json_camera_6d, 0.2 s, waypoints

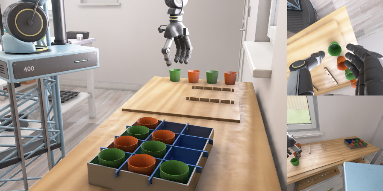R 151 -170 1386, 2 95 31, 71 -23 66, 64, tips 0 -44 176, 30 43 178, 0 43 178, -30 42 178. Camera 356, 0 -96 -29
{"arm": {"position": [0.151, -0.170, 1.386], "rotation": [-0.701, -0.205, 0.684, 0.713, -0.229, 0.662], "gripper": 0.064, "thumb": [0.000, -0.044, 0.176], "index": [0.030, 0.043, 0.178], "middle": [0.000, 0.043, 0.178], "ring": [-0.030, 0.042, 0.178]}}

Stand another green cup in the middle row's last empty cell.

{"arm": {"position": [0.151, -0.163, 1.388], "rotation": [-0.701, -0.205, 0.683, 0.713, -0.230, 0.662], "gripper": 0.065, "thumb": [0.000, -0.045, 0.176], "index": [0.030, 0.043, 0.178], "middle": [0.000, 0.044, 0.178], "ring": [-0.030, 0.043, 0.178]}}
